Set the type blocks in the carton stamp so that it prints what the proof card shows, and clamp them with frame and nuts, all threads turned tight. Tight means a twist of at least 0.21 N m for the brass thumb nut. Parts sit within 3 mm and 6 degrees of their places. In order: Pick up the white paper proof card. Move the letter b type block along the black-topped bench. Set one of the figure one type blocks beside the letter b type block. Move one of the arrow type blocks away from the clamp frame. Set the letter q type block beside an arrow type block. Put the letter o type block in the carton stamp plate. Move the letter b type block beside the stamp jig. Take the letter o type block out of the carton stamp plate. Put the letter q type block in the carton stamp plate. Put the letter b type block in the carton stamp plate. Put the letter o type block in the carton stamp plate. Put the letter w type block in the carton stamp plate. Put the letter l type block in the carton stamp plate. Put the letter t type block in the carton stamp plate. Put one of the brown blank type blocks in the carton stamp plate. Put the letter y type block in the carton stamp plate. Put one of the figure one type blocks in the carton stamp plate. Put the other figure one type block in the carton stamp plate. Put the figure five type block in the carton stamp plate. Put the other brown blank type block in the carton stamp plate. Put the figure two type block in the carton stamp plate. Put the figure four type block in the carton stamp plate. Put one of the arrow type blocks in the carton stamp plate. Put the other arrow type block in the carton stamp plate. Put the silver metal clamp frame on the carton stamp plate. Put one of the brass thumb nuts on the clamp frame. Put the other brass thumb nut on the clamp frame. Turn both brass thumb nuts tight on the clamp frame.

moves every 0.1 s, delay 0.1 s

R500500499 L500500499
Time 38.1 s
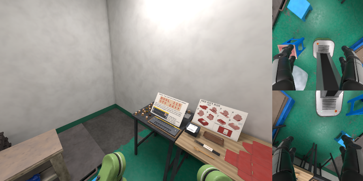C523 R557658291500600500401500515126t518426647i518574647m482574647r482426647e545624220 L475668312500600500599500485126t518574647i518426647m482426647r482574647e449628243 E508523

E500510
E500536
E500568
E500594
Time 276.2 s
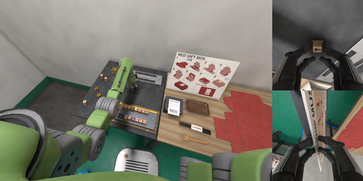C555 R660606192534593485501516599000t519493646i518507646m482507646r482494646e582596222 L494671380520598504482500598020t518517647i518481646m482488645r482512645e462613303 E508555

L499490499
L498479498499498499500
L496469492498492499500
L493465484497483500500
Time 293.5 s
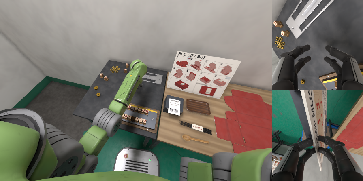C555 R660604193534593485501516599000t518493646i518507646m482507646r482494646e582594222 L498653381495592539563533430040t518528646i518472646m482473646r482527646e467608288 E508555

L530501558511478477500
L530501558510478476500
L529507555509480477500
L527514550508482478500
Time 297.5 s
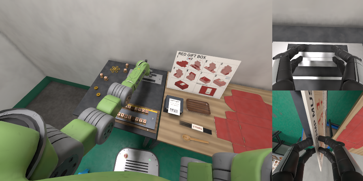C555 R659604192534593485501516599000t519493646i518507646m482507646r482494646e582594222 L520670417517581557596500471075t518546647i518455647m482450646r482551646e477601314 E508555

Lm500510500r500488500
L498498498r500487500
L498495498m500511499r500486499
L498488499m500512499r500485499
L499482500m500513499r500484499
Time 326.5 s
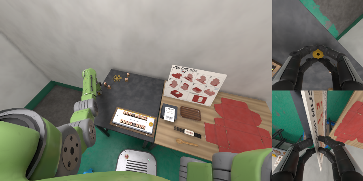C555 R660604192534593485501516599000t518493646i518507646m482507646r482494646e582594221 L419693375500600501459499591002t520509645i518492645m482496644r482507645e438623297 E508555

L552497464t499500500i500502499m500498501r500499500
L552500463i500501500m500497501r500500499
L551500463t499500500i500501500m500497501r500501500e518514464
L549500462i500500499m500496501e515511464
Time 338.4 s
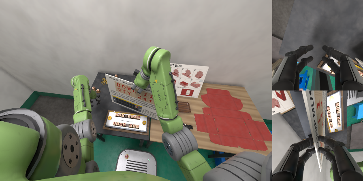C555 R500613335477593528454514412000t518494645i518507646m482507646r482494646e536604262 L416678346500600500594500533023t518520647i518480647m482480647r482520647e441611273 E508555

hold
R501497499502500500500
L502499498
R501498498 L503498498
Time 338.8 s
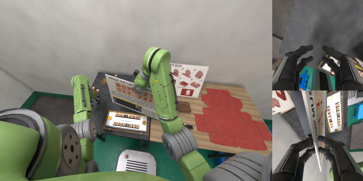C555 R500613335476593528454515413000t518494645i518507646m482507646r482494646e536604262 L416678346500600500594500533023t518520647i518480647m482480647r482520647e441611273 E508555

hold
hold
hold
B500500505
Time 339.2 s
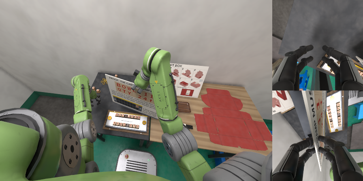C555 R500613335476593529454515413000t518494645i518507646m482507646r482494646e536605262 L416677345500600500594500533023t518520647i518480647m482480647r482520647e441611272 E508555

B500500519
B500500537
B500500550
B500500554
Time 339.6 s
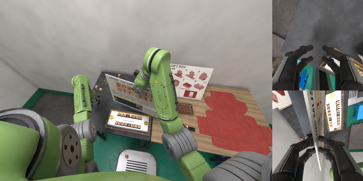C555 R500613335476593529454515413000t518494645i518507646m482507646r482494646e535605263 L416677345500600500594500533023t518520647i518480647m482480647r482520647e440611271 E508555

B500500549
B500500536
B500500518
hold
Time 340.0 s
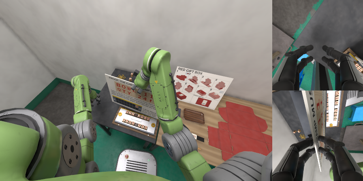C555 R500613335477593529454515413000t518494645i518507646m482507646r482494646e537605262 L417678345501600500594499533023t518520647i518480647m482480647r482520647e442611272 E508555

hold
hold
hold
hold
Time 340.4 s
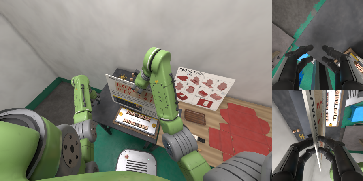C555 R500613335476593529454515413000t518494645i518507646m482507646r482494646e536605262 L416677345500600500594500533023t518520647i518480647m482480647r482520647e441611272 E508555

R497501507
R494505518501499500500
R492511528501498500500e493502521
R491516532e493504522 Le500499501
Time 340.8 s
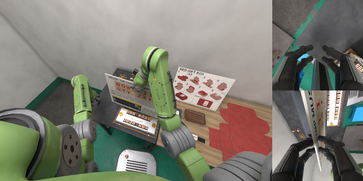C555 R498615341476593528455515412000t518494645i518507646m482507646r482494646e534605268 L416677346500600500594500533023t518520647i518480647m482480647r482520647e441611273 E508555

R492526526501499500500
R495533517502499501500
R498532506
R502527501501500501500
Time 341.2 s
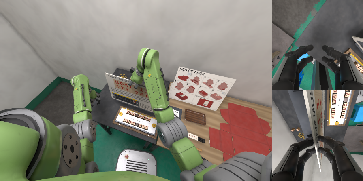C555 R495626350476593527457515411000t518494645i518507646m482507646r482494646e533609272 L416677345500600500594500533023t518520647i518480647m482480647r482520647e441610272 E508555

R505520506498500501500
R509514517494500502500
R513510529490500504500
R515508536487500506500
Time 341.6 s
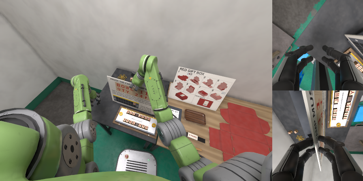C555 R496637357473594521457507410000t518494645i518507646m482507646r482494646e534611281 L416677346500600500594500533023t518520647i518480647m482480647r482520647e441610273 E508555

R515508535487500506500
R514509529489500505500
R511508521492501503500
R509507515494501503500
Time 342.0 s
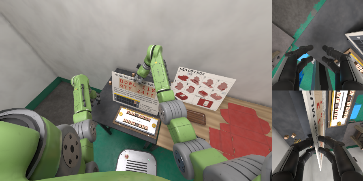C555 R502641370465594502457486411000t518494645i518507646m482507646r482494646e537600296 L416677345500600500594500533023t518520647i518480647m482480647r482520647e441610271 E508555

R508507513495500503500
R508507513495500502500
R508507513495501502500
R507507512495501502500
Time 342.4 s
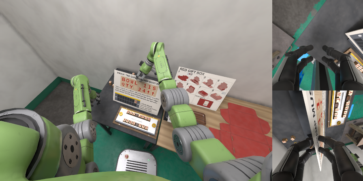C555 R505644377462592494458477412000t518494645i518507646m482507646r482494646e538594304 L416677345500600500594500533023t518520647i518480647m482480647r482520647e441610272 E508555

hold
R502500500
R501499497501500500500
hold
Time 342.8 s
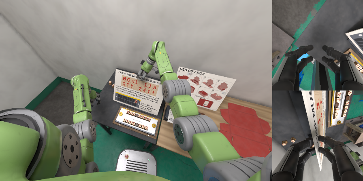C555 R506646380460591489458471414000t518494645i518507646m482507646r482494646e539589309 L416677345500600500594500533023t518520647i518480647m482480647r482520647e441610271 E508555

hold
hold
Rt500518490i500471483m500473485r500530481
Rt500507497i500489496m500490496r500511495
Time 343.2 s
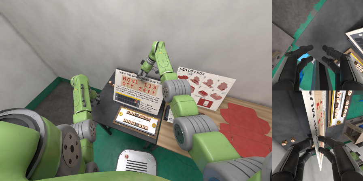C555 R506646380460591489458471414000t518494645i518507646m482507646r482494646e539589310 L416677345500600500594500533023t518520647i518480647m482480647r482520647e441610272 E508555

Rt500499500i500501500m500501500r500499500
Rt500499500
Rt500499499i500502500m500502500r500500499
Rt500499499i500502500m500502500r500500499
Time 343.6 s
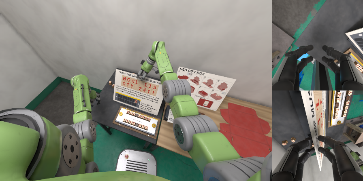C555 R506646380460591490458472414002t518490646i518509646m482509646r482490647e539589309 L416677345500600500594500533023t518520647i518480647m482480647r482520647e441610272 E508555

Rt500495499i500507500m500507500r500495499
Rt500489500i500510500m500510500r500489499
Rt500488500i500509500m500509500r500488499
Rt500492500r500492500
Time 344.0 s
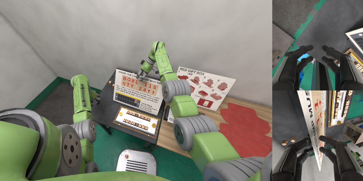C555 R506646380460591490458472414017t518483646i518516646m482515646r482484646e539589309 L416677345500600500594500533023t518520647i518480647m482480647r482520647e441610272 E508555

Rt500499501r500498501
Rt500502501
Ri500501500m500501500
hold
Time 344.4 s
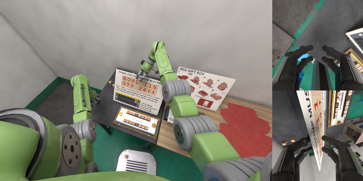C555 R506646380460591490458472414025t518479647i518519646m482519646r482479646e539589309 L416677345500600500594500533023t518520647i518480647m482480647r482520647e441610272 E508555

Rr500501500
hold
hold
R502499498
R503498498
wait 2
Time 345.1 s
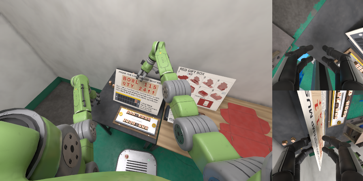C555 R507646380460591490458472414025t518480647i518520646m482520646r482480646e540589309 L416677345500600500594500533023t518520647i518480647m482480647r482520647e441610272 E508555

hold
R504489497503501499500 L514501500500501500500
R507478495506502497500e501503495 L530502502500502500500e508509498
R510468491509502494500e500506482 L544503503500503500500e511509497
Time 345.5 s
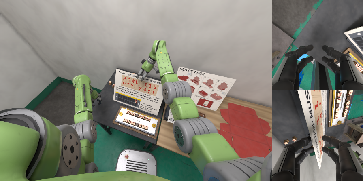C555 R508642380461592493456475414025t518480647i518520646m482520646r482480646e540590308 L420677345500600499595500532023t518520647i518480647m482480647r482520647e442610271 E508555

R512465485512499493500e499509478 L553505503500504500500e513506498
R513480471514482492500 L558506504501504500500
R514502458514463491500 L559507502501504500500
R515516452513453491500 L556508493500504500500
